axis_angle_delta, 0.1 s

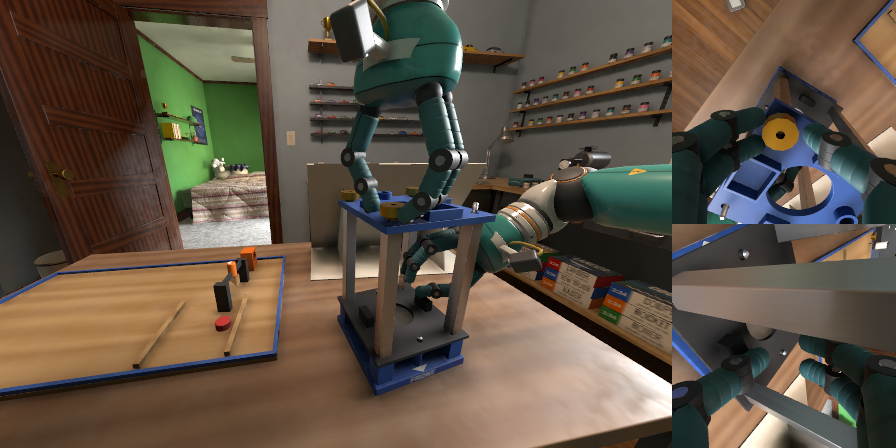R 527 13 97, -23 78 -58, -17 56 81, 21, tips 0 -19 145, 12 19 146, -12 19 146. L 421 52 240, 0 0 -100, 40 92 1, 27, tips 0 23 145, 12 -22 146, -12 -22 146. Base. Head 19 17. Camera 195 31 284, 90 32 -30, 33 -94 0

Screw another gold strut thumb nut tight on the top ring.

right position: 0.0 0.0 -0.4; rotation: -0.86 0.50 -0.10 0.2; gripper: 2.9; thumb: 0.0 -0.7 0.2; index: 0.0 0.0 0.0; middle: 0.0 0.0 0.0
left position: -0.1 0.0 -0.1; rotation: -0.03 -0.01 1.00 17.5; gripper: 1.9; thumb: 0.0 -0.5 0.0; index: 0.0 0.4 0.0; middle: 0.0 0.4 0.0
base: 0.0 0.0 0.0
